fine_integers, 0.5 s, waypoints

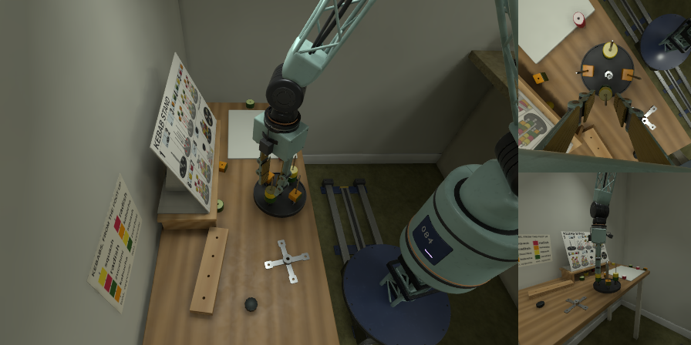R 597 -253 134, 3 2 -100, -53 85 0, 50. Base. Camera 821 286 874, -20 -61 -77, -96 26 5
59694,-25346,13399,-8601,29847,93,4980,0,0,0

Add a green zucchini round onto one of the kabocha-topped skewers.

62717,-25878,19340,-4691,28241,663,5281,11,12,-3
